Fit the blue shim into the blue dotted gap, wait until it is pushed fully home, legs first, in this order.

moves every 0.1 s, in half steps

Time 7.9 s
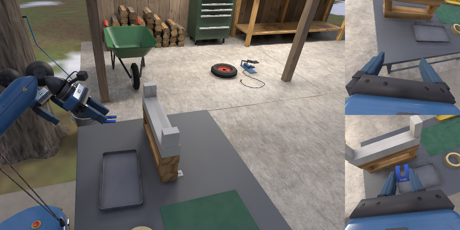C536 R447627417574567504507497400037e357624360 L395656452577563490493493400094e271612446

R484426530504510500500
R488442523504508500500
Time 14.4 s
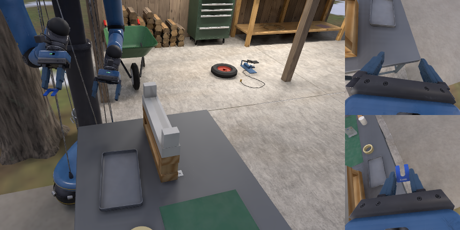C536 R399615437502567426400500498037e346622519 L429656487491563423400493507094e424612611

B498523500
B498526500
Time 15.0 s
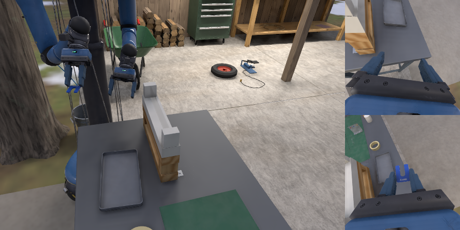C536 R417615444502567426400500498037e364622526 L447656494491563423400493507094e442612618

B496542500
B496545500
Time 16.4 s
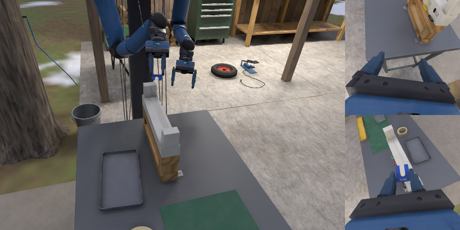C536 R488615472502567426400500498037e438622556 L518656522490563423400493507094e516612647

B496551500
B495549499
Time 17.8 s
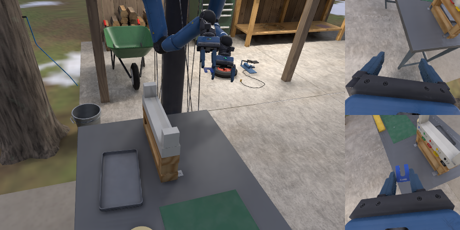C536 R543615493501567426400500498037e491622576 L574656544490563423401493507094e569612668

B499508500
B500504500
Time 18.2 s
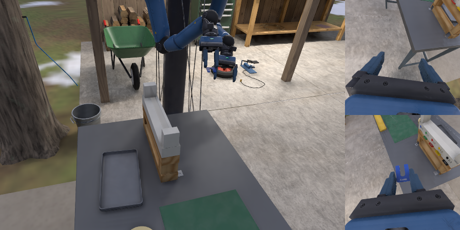C536 R545615494501567426400500499037e493622577 L576656544490563423401493507094e571612668

B503511488
B506517483
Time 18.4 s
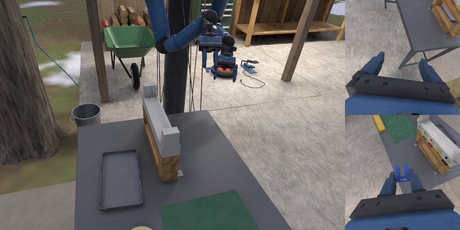C536 R544615493500567426400501500037e494622577 L576655543489563423401493509094e574612667

B508523477
B510528471
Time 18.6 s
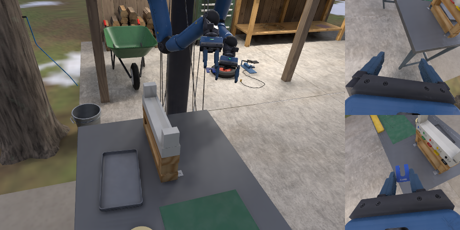C536 R545615493498567426400500504037e498622578 L579655541486563424401493512094e581612665

B512533466
B515537461
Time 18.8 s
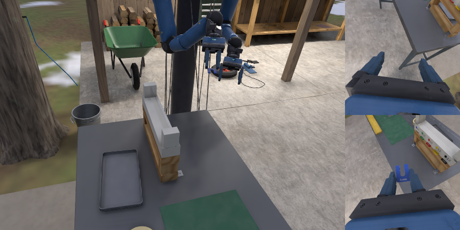C536 R547615491494567426400500509037e503622579 L582656538482563425402493518094e591612661

B516541456
B518546452
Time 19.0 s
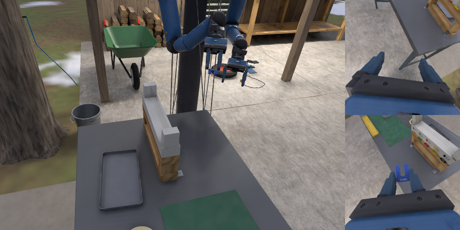C536 R547615489489567427401500516037e510622579 L586656533477563426403493524094e602612656

B520550448
B521553444
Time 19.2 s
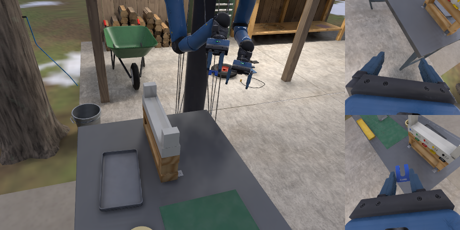C536 R548615486483567428403500524037e518622579 L590655527471563428405493532094e617612648

B522556441
B524560438
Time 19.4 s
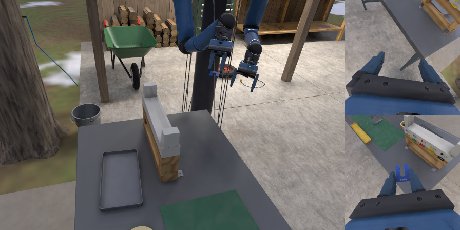C536 R549615483476567430405500532037e527622578 L594656520465563431409493540094e631612638

B525562435
B526563433
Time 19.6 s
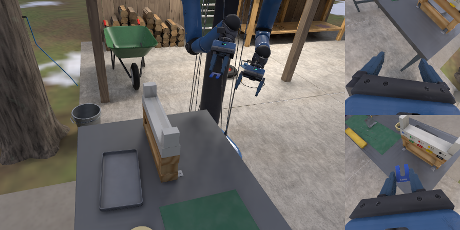C536 R549615479469567433409500542037e537622576 L598655511458563435413493550094e647612625

B526564432
B527566431
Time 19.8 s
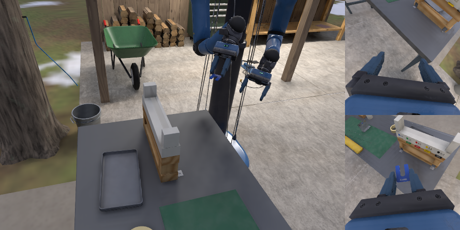C536 R549615475462567436414500551037e547622573 L601656502451563440419493558094e662612610

B527566430
B528566430
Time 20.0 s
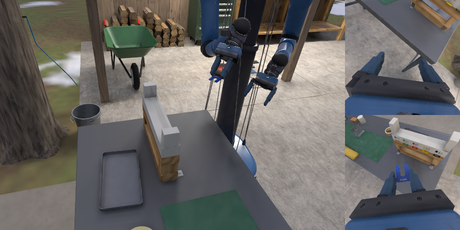C536 R548615471456567441420500560037e557622569 L603656492445563445426493567094e675612593

B527566430
B527565431
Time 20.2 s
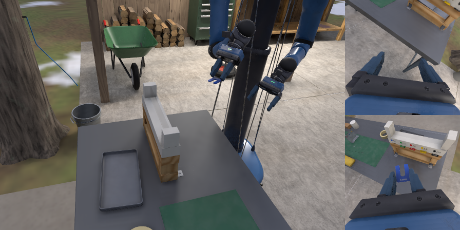C536 R547615467449567446427500569037e567622563 L604656482439563452434493575094e687612574

B526563433
B525562435
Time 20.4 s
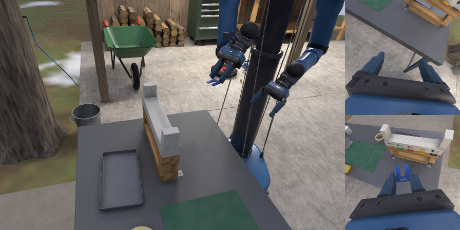C536 R546615464444567452435500576037e575622557 L604656472435563459442493581094e696612556

B524560437
B523557440
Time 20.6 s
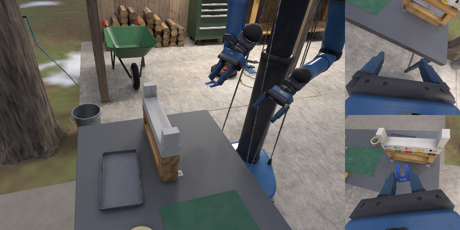C536 R544615460439567457443500582037e583622550 L603656463431563465450493586094e702612537

B521554443
B520551446
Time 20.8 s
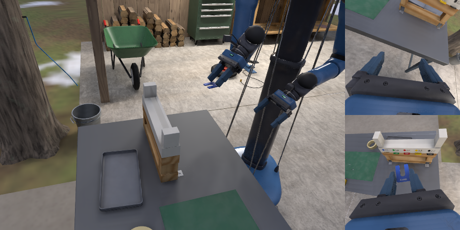C536 R542615458436567463450500587037e589622544 L601656455428563472458493591094e707612520

B518546451
B516543455
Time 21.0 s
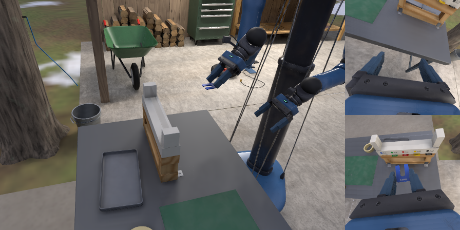C536 R540615455433567468457500590037e594622538 L599656448426563477465493594094e709612505

B514538460
B513534465
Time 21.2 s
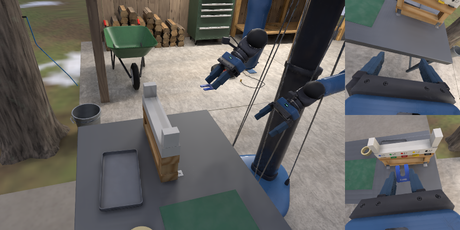C536 R539615454431567473463500593037e597622533 L596656443425563482471493596094e711612492

B511529470
B508524475
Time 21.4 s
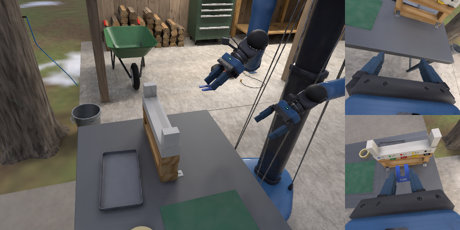C536 R538615453430567475467500594037e600622528 L595656440424563485475493597094e711612482

B506518481
B505513487
